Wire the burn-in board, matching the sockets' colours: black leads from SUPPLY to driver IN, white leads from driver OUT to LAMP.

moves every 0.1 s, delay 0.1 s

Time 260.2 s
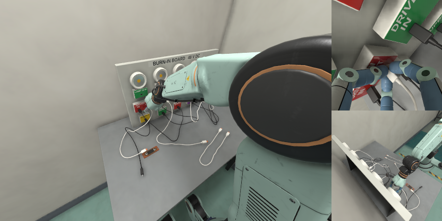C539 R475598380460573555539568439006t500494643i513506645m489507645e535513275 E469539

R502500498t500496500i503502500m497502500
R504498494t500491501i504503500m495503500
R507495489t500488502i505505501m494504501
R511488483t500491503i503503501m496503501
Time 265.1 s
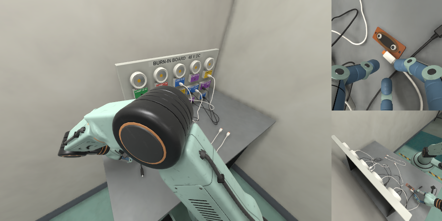C539 R464624326559572537439570462026t500479646i519510646m481511646e497532282 E469539

R504503503498499504500
R506505506497499506500
R507507507496499507500
R506506506496499506500
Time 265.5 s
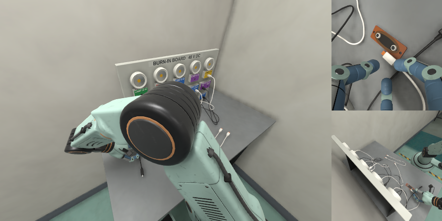C539 R466626328554577535435564459026t500479646i519510646m481511646e500530282 E469539

R504505504497499505500
R502506501
R501508500
R500507500
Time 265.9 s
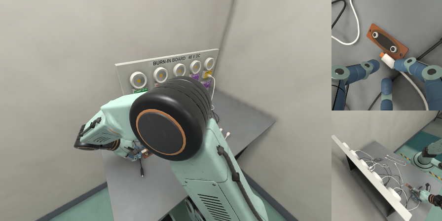C539 R467629329549581532432559456026t500479646i519510646m481511646e503528283 E469539

R499505501
R497502504
R495500508
R495500509
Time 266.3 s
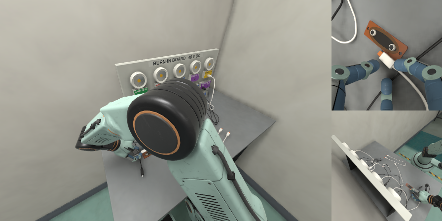C539 R466631330549581532432559456027t500479646i519510647m481511646e502529284 E469539

R495500509
R494500509500500500500
R495499508
R497494504
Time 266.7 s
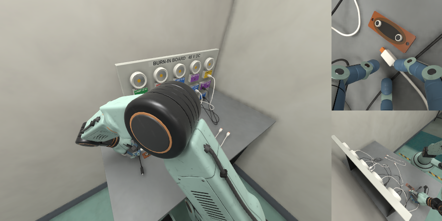C539 R464631334549581532432559456027t500479646i519510647m481511646e500531285 E469539

R500489499
R500491498501501499500
R498496499502503497500
R496498498503506494500
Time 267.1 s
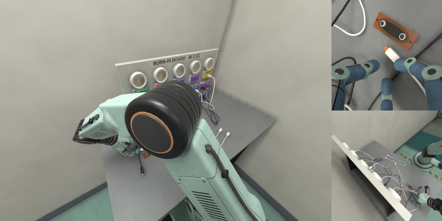C539 R463627334550580532432560457027t500479646i519510647m481511646e500531285 E469539

R494498497504509492500
R492497497505510491500
R491496497505510490500
R492496498504510490500
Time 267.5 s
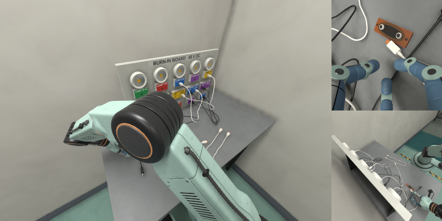C539 R461626333564571530435570470027t500479646i519510647m481511646e493537286 E469539

R493497498503510491500
R495499498503507493500
R497500499502504495500
R499499500501502497500
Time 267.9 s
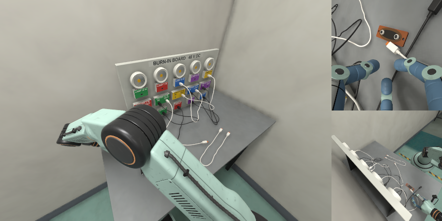C539 R458624332575562524441579481027t500479646i519510647m481511646e485546288 E469539

R500499500500501499500
hold
hold
R503501500500499501500
R508502499499498503500
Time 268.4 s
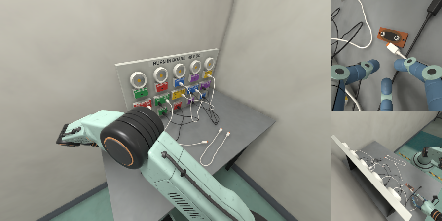C539 R458624332576560523442580482027t500479646i519510647m481511646e484548289 E469539

R515503498498496505500
R520503498498494507500
R522504497497494508500
R522504497497495508500
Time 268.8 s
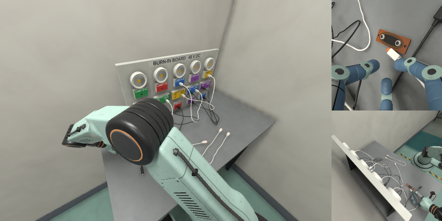C539 R464625332570566527438575477027t500479646i519510647m481511646e490540287 E469539

R517503498497496506500
R510502498498497504500i499500500m501500500
R504506499
R501509500
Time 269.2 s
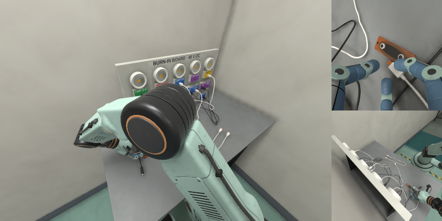C539 R471627331562573528433568470026t500479646i519510647m481511646e499532286 E469539

R499509500t500503499i495497498m504497498
R499506500t500502500i498499500m502499500
R500503501t500503499i496498498m504498498
R499502503t500500501i501501501m500500501
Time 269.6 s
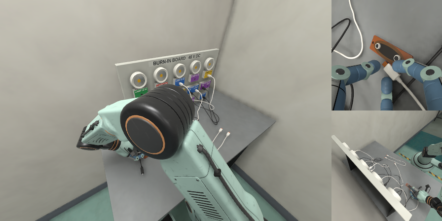C539 R471630330562573528433568470021t500481646i516509646m484509645e498533286 E469539

R496501506t500503499i496498498m503498499
R494500510t500498501i502501501m498501501
R493500512t500503499i496498499m504498499
R493501512t500499501i502502502m498501501
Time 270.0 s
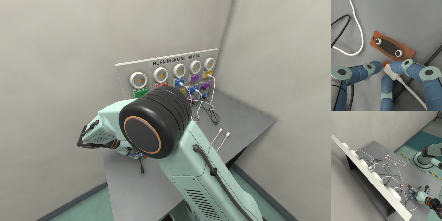C539 R470631333562573528433568470018t500482646i515508645m485508645e497534287 E469539

R495501507
Ri502502501
hold
hold
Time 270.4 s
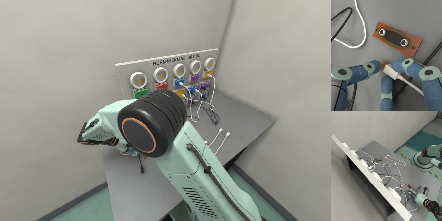C539 R468631336562573528433568470021t500482647i516509647m484509646e495537289 E469539

hold
hold
R500503499500493500500t500499500
R500505498500487500500t500501500i499499499
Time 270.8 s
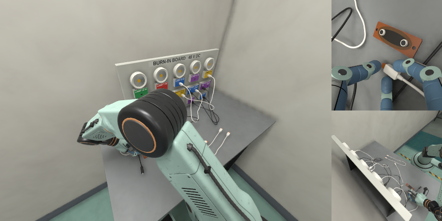C539 R468631336562573529434568469021t500482647i517510647m484509646e495536289 E469539

R500504498500491500500t500504498i494497497m505497498
R501504499t500508497i491495496m509496496
R500504500t500510496i487494494m513494494
Rt500508496i488495494m512495494
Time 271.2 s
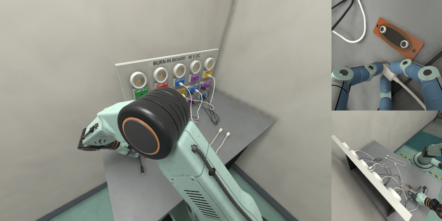C539 R468633336558573535437568462011t500487644i513505644m486505645e496535287 E469539

hold
Rt500504498
Rm512497494
hold
R501497500
R501493500m512498494
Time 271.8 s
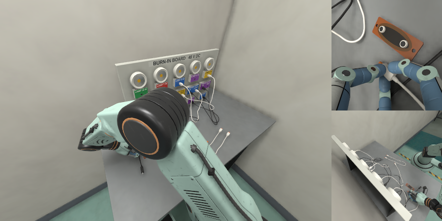C539 R468633336558573535437568462008t500490643i512504644m487504644e496535287 E469539

R500489500i488497494
R499487500
R500491500
hold
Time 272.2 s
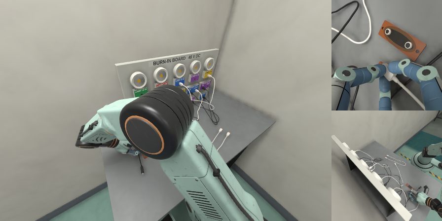C539 R468628336558573535437568462008t500490643i512504644m487504644e498533286 E469539

hold
hold
R500496500501500501500t500506497i483495491m517495491
R500492501t500507496i482494490m518494490
R501485501501500503500
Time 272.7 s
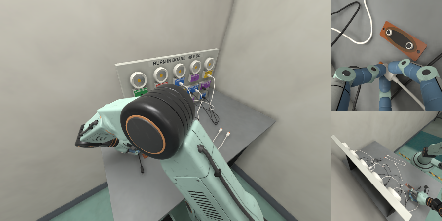C539 R468628336558573535437568462008t500490643i512504644m487504644e499532286 E469539

R503478502503500504500m519495489
R507471504505497504500
R510467508508492503500i482495490
R514466511511485502500
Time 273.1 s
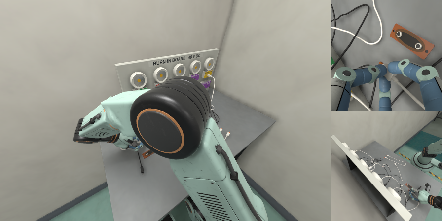C539 R469619337553575540434566464007t500491643i512504644m487504644e505527283 E469539

R517468514514478500500
R521470517515475498500
R523472519515474499500i481495489
R523475520513474500500
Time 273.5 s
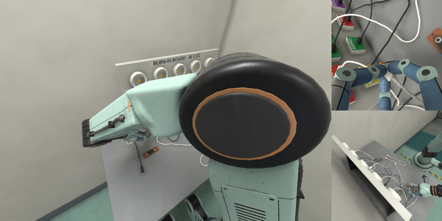C539 R476604344536565567445573459007t500491642i512504644m487504644e522517275 E469539

R524475521512475500500
R525474521511476501500
R525474521509477500500
R524474521508479498500t500505497m520496489
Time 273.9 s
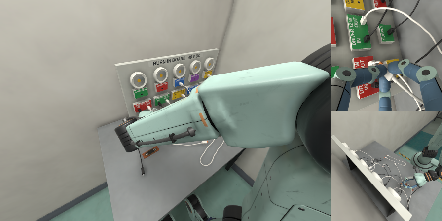C539 R485593354506551586461580455007t500491642i512504644m487504644e544510265 E469539

R523474522507480497500
R523474522505481494500
R523473522502482491500
R522475525499482488500
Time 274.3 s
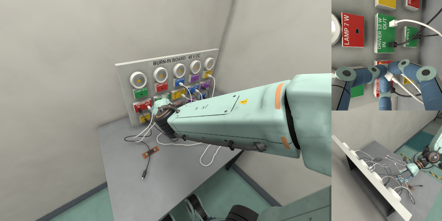C539 R495582364481544588479586453007t500492642i512504644m487504644e553509249 E469539

R519477528496481485500t500505498
R512483532491479482500
R506491535488480482500i480496489
R501501531488484485500
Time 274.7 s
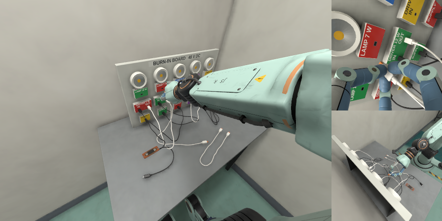C539 R502572376467555576513583446006t500492643i512504644m487504644e544509248 E469539

R496505524491489490500
R494506515495494495500
R495505508m521496489
hold
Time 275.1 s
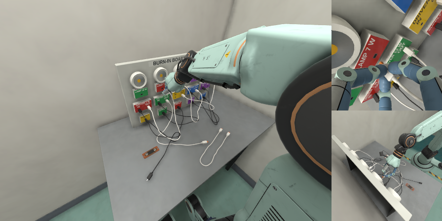C539 R501574386465571561536571439006t500492643i512504644m487504644e539511263 E469539

Rm521496488
R500500500
Rt500504498m521496488
hold
hold
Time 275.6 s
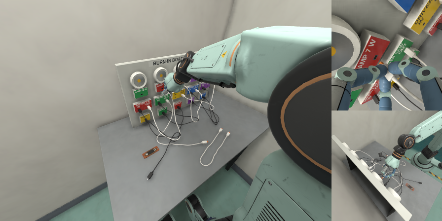C539 R501574387464570561536571440006t500492643i511504644m487504644e539511264 E469539

hold
Ri480495488
R500500500499500500500m522496488
Rt500503498
R499500501t500510494i473491481m529492480
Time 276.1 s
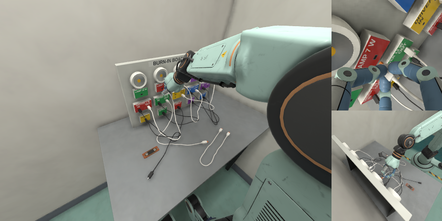C539 R501574387464571561536571439006t500492643i512504644m487504644e539511264 E469539

R497500504500499500500t500511493i471490479m530490478
R496501506t500511493i470490478m531490477
R496501506499499500500
R497500505
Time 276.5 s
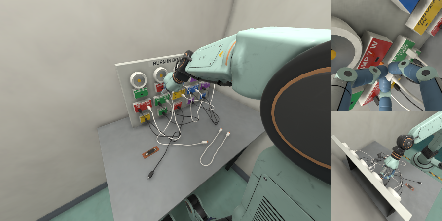C539 R500575388464571560537570439005t500493642i511504644m488504644e539511266 E469539

R497500504t500509494
R497500504
R497500504t500509495
R498500503i470490477
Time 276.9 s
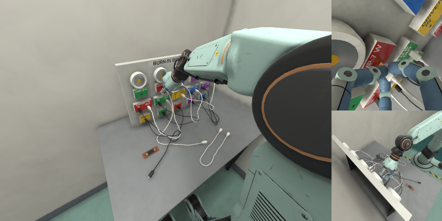C539 R498575390464572560537570439005t500494642i511504644m488504644e538512269 E469539

R499500503t500508495m532491476
R498501504
R496502506
R495503507t500507496
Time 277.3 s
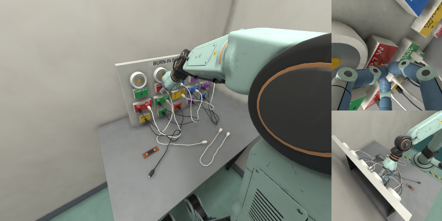C539 R498575391463571560537570439005t500494641i511504643m488505644e538512270 E469539

R495504509i469490477m531491478
R494504510i470490477
R494504510t500506497i470490478
R494505511t500511492i474486480m527486480
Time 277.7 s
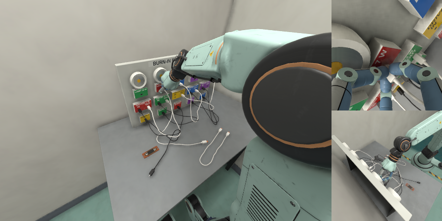C539 R496575393464571560537570439005t500495641i511506644m487506644e537512273 E469539

R494505510t500510493
hold
hold
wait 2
R497504506t500507496i481489488m520489487
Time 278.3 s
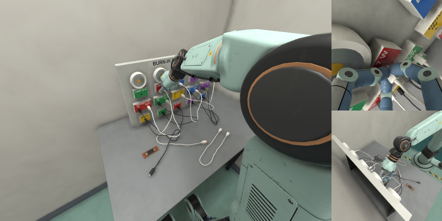C539 R496575394464572559537570439004t500497639i511507643m487506644e537513274 E469539

R499503502t500502499i494496497m506496497
R500502500t500499500i501501500m499501500
R501501498t500497500i502502500m498502500
R504500494
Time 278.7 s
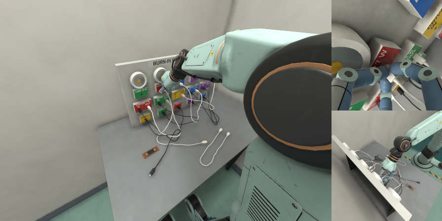C539 R497575393464571560537570439006t500495640i512507644m486506644e537512272 E469539

R507497489
R510488483
R512482480
R508487487t500493503i502501501m499501501
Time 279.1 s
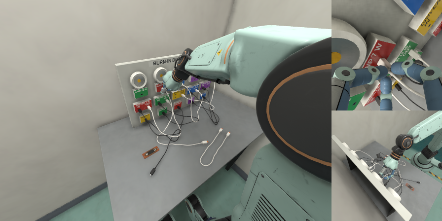C539 R499574389463571560537570439011t500493640i513508644m485508644e539511266 E469539

Rt500490505i504502502m498502502
R500500500t500490505m497502502
Rt500493503i503501502m498502501
Rt500496501
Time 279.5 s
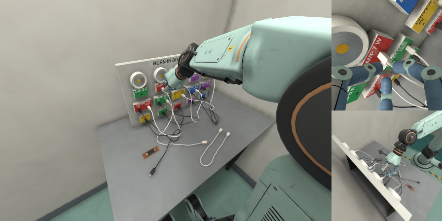C539 R502569385463571560537570439020t500484645i516510645m483509646e539510262 E469539

R501498499t500497501
R502496496i501500500
R505491491
R507486487
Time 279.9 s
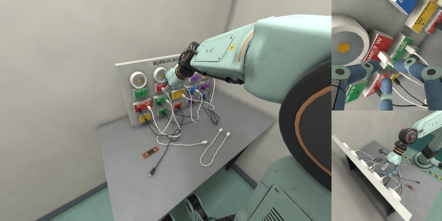C539 R502568384463571560537570439026t500479646i518510646m482510646e539510261 E469539

R507483481499497499500
R505485475497493498500
R499494472495487496500
R492504473494482495500
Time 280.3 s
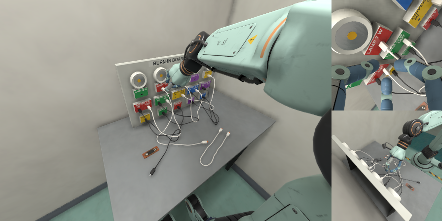C539 R505562376461573557541568440026t500479647i519510646m482510646e540510253 E469539

R485514477493479494500
R482521481494477494500
R484525482495477494500
R486526480496477495500
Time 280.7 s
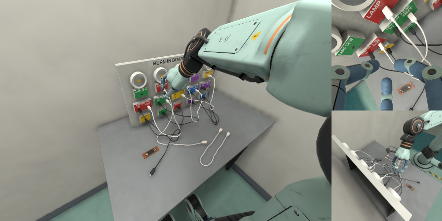C539 R500565365455580540560560448026t500479647i519510646m482510646e540510255 E469539

R489525478497477496500
R492524477498478496500
R494524476499478497500
R496525475499477498500
